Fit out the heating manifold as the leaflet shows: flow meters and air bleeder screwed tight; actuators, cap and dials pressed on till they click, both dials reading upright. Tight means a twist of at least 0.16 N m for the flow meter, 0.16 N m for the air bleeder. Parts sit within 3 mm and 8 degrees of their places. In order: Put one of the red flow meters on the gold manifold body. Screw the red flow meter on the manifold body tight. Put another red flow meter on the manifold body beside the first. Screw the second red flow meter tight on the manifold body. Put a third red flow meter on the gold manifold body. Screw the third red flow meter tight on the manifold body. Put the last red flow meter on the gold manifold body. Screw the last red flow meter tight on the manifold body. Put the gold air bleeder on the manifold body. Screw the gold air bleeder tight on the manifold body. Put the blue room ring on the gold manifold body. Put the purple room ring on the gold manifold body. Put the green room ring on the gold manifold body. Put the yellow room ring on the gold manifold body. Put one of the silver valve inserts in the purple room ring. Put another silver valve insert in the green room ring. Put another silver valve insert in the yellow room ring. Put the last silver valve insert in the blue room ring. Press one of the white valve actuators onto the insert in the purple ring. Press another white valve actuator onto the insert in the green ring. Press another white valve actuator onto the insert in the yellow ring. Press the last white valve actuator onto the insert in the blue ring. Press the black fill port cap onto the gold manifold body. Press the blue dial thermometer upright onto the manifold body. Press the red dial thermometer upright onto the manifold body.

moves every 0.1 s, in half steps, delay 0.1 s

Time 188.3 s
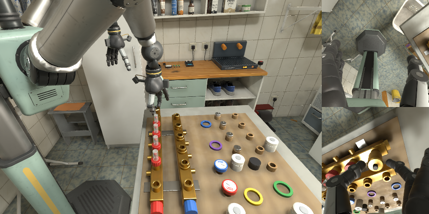C531 R489592396500600500524500597041t500470645i523596635m500529646r477590639e483487329 L443562457500600500571500429126t500576645i523426647m500426647r477426647e377472491

R497498499499394498500i500505495
R497498499499392498500i500506495
R496496502500394500500r500502498
R496496502500394500500
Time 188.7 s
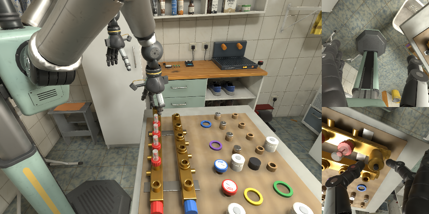C531 R489592396500600500447500585042t500470645i523598634m500529646r477601630e482485330 L443562456500600500571500429126t500576645i523426647m500426647r477426647e377472491

R497498499499394498500r500501499
R497500499499396498500
R497498499500394500500
R497498499500392500500
